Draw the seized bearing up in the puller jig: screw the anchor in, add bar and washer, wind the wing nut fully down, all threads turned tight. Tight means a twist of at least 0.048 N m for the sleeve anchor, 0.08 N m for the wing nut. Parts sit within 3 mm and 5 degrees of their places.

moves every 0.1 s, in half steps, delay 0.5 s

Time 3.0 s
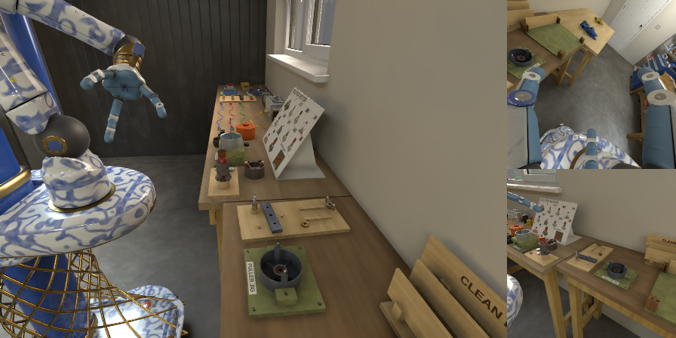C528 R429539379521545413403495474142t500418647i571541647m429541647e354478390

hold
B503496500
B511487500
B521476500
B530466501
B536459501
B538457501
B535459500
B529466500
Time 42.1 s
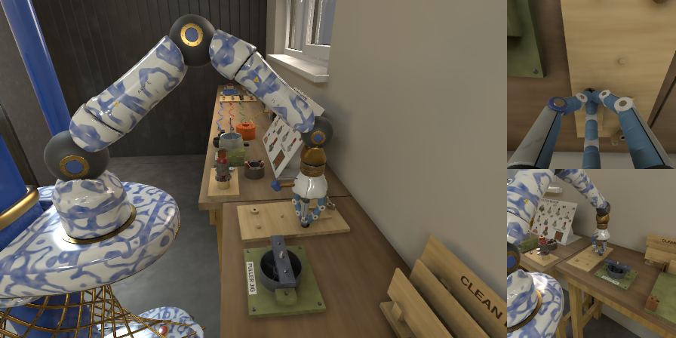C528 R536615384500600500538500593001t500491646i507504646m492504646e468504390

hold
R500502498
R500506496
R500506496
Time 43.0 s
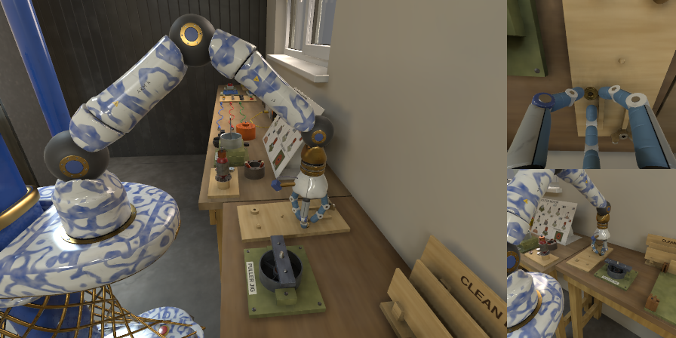C528 R536615384500600500538500593027t500478647i519510647m482511647e468504390

hold
Rt500505500i496498500m505497500
Rt500505500i496498500m505497500
Rt500505500i496498500m505497500
Rt500505500i496498500m505497500
Rt500505500i495497500m505497500
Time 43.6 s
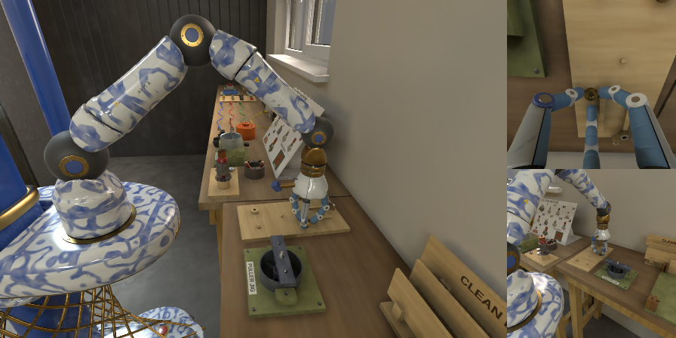C528 R536615384500600500538500593023t500481647i517510647m483510647e468505390

Rt500505500i495497500m505497500
Rt500505500i495497500m505497500
Rt500505500i495497500m504498500
Rt500502499i497498499m503498498
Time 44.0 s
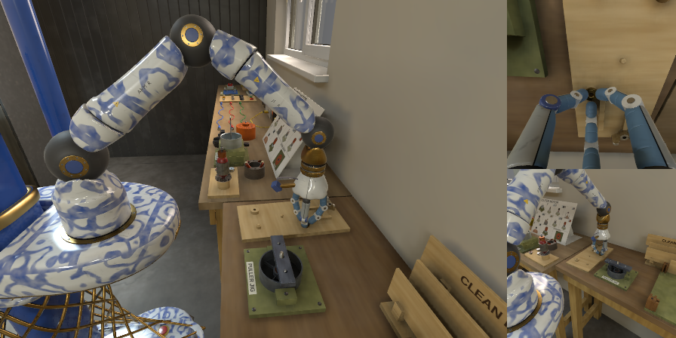C528 R536615384500600500538500593011t500487647i513507647m489506647e468505390

R500502500t500505497i494496496m507496496
Rt500506497i494496496m508496496
hold
Ri494497497
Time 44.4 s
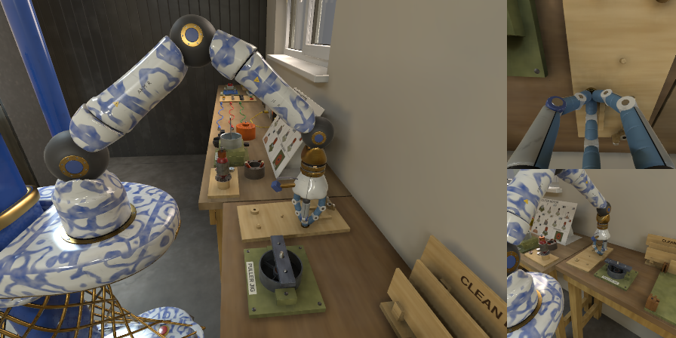C528 R536615384500600500538500593001t500492647i508505647m493504648e468504390

Rt500505498
hold
Rt500503498i496498497m505497497
R500500500t500496499i502501499m497501499
R500496500t500488499i509505499m490506499
R500494500t500487499i511506500m487508499
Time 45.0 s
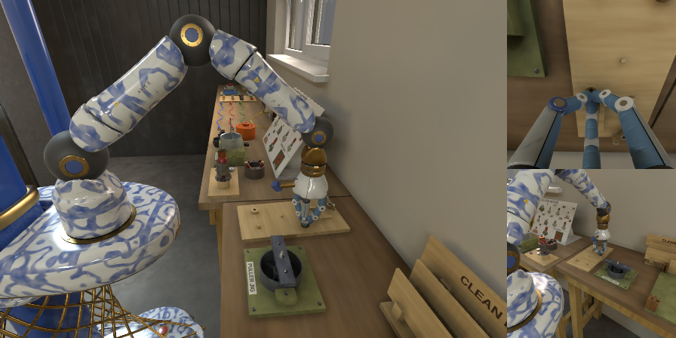C528 R536615384500600500538500593000t500493647i507504647m494504648e468505390

R500492498t500490500m490506500
hold
R500498500
Ri501501500
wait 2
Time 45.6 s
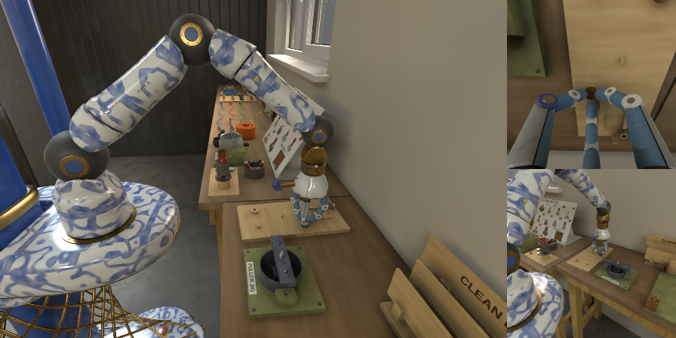C528 R536614384500600500538500593023t500480646i516509646m484510646e468504390

R500504500
R500506500
R500506500
R500504500
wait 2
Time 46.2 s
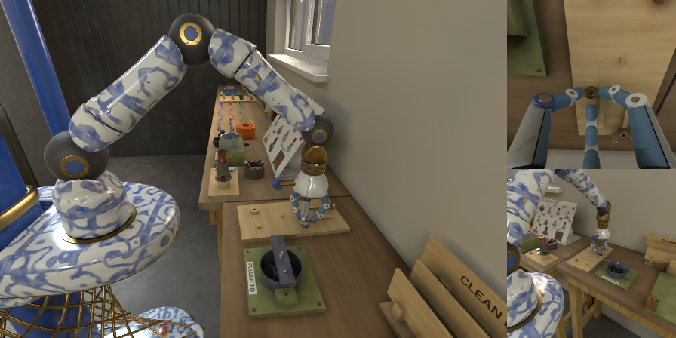C528 R536614384500600500538500593027t500479646i519511647m482511647e468504390

hold
Rt500505500i496497500m504497500
hold
Ri495497500m504497500
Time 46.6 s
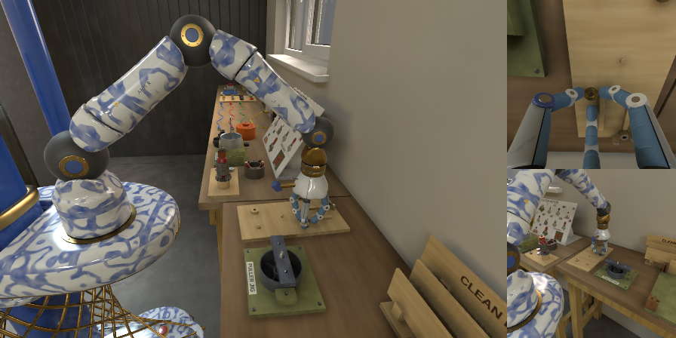C528 R536615384500600500538500593027t500479646i519511647m482511647e468505390

Rt500505500i495498500m505497500
Ri495498500m505498500
Rt500505500i495497500m505497500
Rt500505500i495497500m505497500
Rt500505500i495497500m505497500
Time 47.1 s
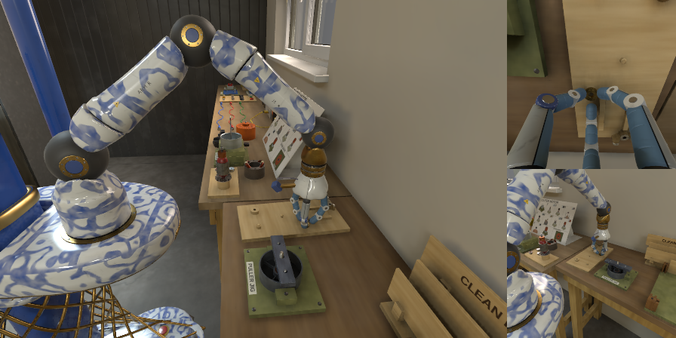C528 R536615384500600500538500593018t500483646i515508647m485508647e468505390

Rt500505500i499499499m500500499
Rt500505500i499500499m500500499
Rt500501499i496498498m504498498
Rt500502498i494496497m507496497
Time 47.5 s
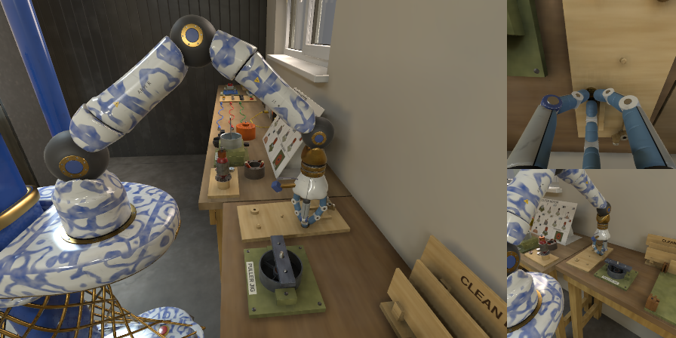C528 R536615384500600500538500593006t500489647i510506647m490505647e468505390

Rt500504497i491494496m510494496
Ri492495496
hold
hold
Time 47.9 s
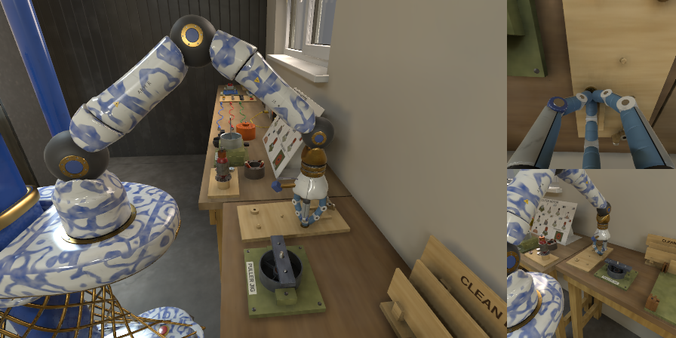C528 R536615384500600500538500593002t500494647i508505647m491505647e468505390

Rt500503498i494497496m506497496
R500498500t500496499i501501498m498501498
R500494500t500489500i509506500m490506500
R500492500t500487501i512507501m488507501
R498494500m490506501
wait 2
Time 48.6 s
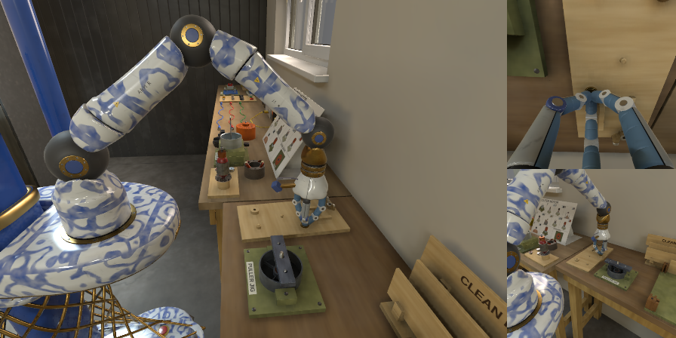C528 R536615384500600500538500593000t500492646i507504646m493503646e468505390

hold
hold
R500504498
R498508498
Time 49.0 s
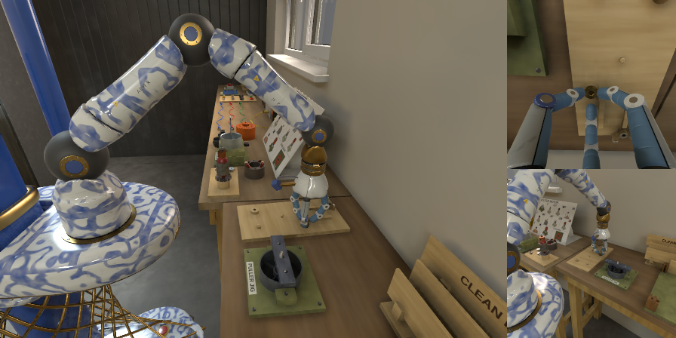C528 R536614384500600500538500593025t500479647i518510647m482510646e468504390

R498510498
R500506500
R500504500
hold
hold
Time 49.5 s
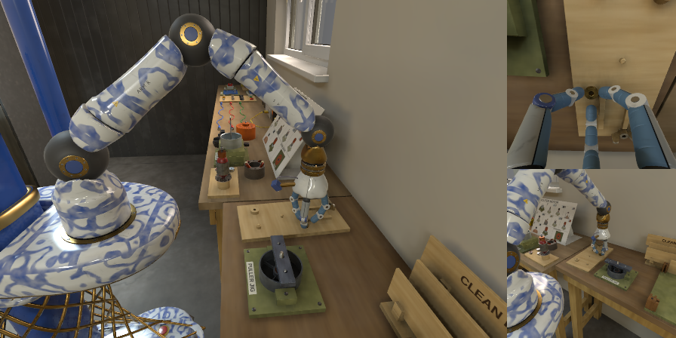C528 R536615383500600500538500593027t500479647i519511647m481510646e468504390

hold
R500498500t500506500i495497500m504498500
hold
Rt500506500i495497500m504498500
